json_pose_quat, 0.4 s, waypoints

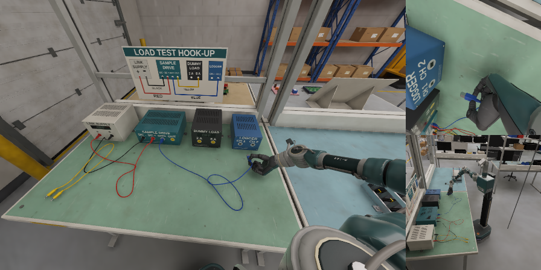R 414 -417 60, 72 68 -12, -9 -7 -99, 2, tips 18 34 106, 18 57 108, 6 45 62, -10 43 56, -22 42 51. Base. Head -25 42. Camera 127 -42 606, 67 -31 -67, -42 -91 0
{"arm": {"position": [0.414, -0.417, 0.060], "rotation": [0.611, -0.685, 0.298, -0.260], "gripper": 0.002, "thumb": [0.018, 0.034, 0.106], "index": [0.018, 0.057, 0.108], "middle": [0.006, 0.045, 0.062], "ring": [-0.010, 0.043, 0.056], "little": [-0.022, 0.042, 0.051]}, "base": [0.000, 0.000, 0.000], "head": [-0.434, 0.732]}

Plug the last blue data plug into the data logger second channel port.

{"arm": {"position": [0.449, -0.482, 0.048], "rotation": [0.596, -0.648, 0.359, -0.310], "gripper": 0.000, "thumb": [0.019, 0.041, 0.103], "index": [0.020, 0.051, 0.104], "middle": [0.006, 0.045, 0.063], "ring": [-0.011, 0.044, 0.056], "little": [-0.021, 0.042, 0.051]}, "head": [-0.433, 0.732]}
